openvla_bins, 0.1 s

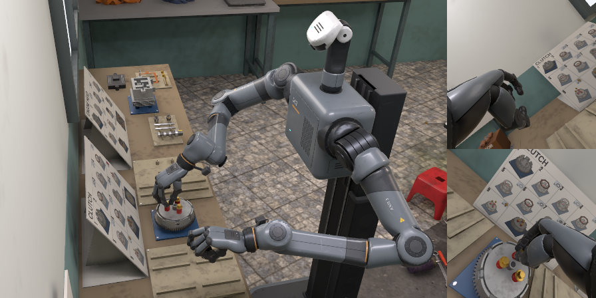R -183 174 1638, -7 85 52, -94 12 -32, 3, tips 17 38 123, 24 55 125, 6 61 125, -13 42 58. L -70 276 1308, -68 63 37, 73 54 42, 13, tips 17 -26 108, 26 -67 110, 6 -44 75, -13 -40 67. Base. Camera 1154, 4 -83 -55

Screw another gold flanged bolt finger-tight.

128 128 128 127 152 144 0 128 129 128 128 128 128 128 128 128 128 128 128 128 128 128 128 128 128 35 128 128 128 128 128 128 128 128 128 128 128 128 128 128 128
